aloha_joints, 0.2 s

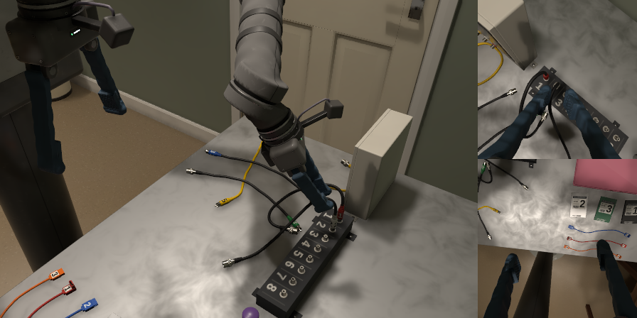R joints 115 37 -90 117 -103 116 -147, 400 -115 339, 0 0 -100, 16 -99 0, 124. L joints 94 26 -108 93 -145 90 -108, 656 150 118, 46 21 -86, 42 -91 0, 22. Camera 803 -422 660, -38 68 -62, 87 49 0
[1.633, 0.458, -1.886, 1.619, -2.537, 1.575, -1.881, 0.17, 2.015, 0.648, -1.569, 2.046, -1.803, 2.020, -2.564, 1.00]

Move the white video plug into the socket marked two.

[1.727, 0.464, -1.877, 1.707, -2.497, 1.665, -1.878, 0.43, 2.015, 0.648, -1.569, 2.046, -1.804, 2.020, -2.564, 1.00]
